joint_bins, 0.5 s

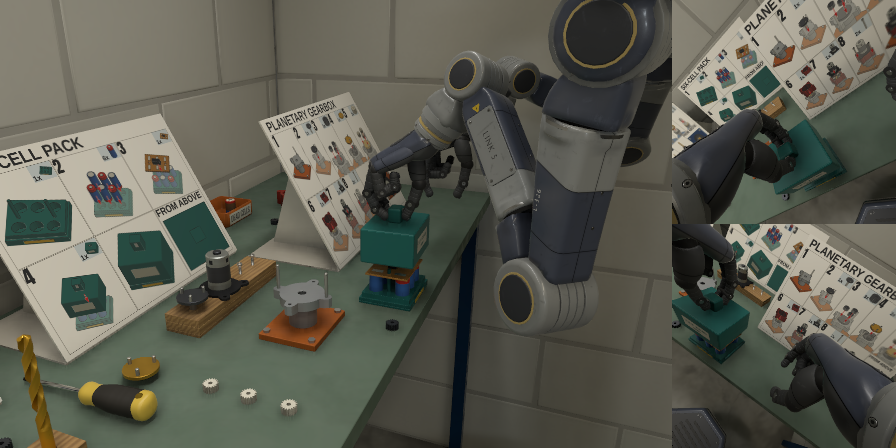R joints 62 42 -91 123 40 -75 33, 390 -73 132, -10 22 -97, 92 40 0, 21, tips 15 22 124, 15 72 125, 7 43 74, -10 40 66, -21 39 60. L joints -3 10 -29 128 -22 -108 34, 384 110 145, 0 0 -100, -98 -22 0, 17, tips 15 -31 124, 23 -63 125, 6 -63 125, -10 -43 56, -22 -42 51. Torso joints 650. Base. Camera -47 860 439, 56 -76 -34, -81 -59 -1

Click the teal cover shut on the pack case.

128 128 128 128 128 128 128 56 128 128 128 128 128 128 128 128 128 128 128 128 128 128 128 132 99 129 114 121 168 130 6 127 129 128 128 128 128 128 128 128 128 128 128 128 128 128 128 128 128 128
